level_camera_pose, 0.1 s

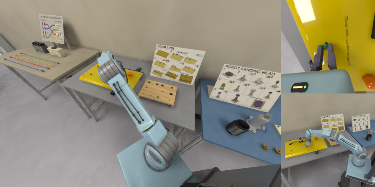R -298 507 689, -31 94 13, 38 0 93, 12. Head -30 47. Camera 595, 0 73 68, 100 0 0
R425627422469594513538500593012 E500500

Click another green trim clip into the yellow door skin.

R425629422469594512537500593006
